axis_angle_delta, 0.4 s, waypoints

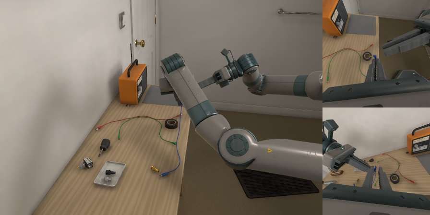R 641 -269 1073, 88 24 -42, 1 -87 -49, 18. L 673 -233 1036, -9 -57 -81, -98 -10 18, 4. Base. Camera 622 743 1559, 12 -86 -49, -99 -14 1

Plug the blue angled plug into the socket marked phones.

right position: 3.2 1.0 -1.4; rotation: -1.00 -0.06 0.00 2.5
left position: 0.0 0.0 0.0; rotation: -0.86 0.01 -0.51 0.1; gripper: 0.0
base: 0.0 0.0 0.0
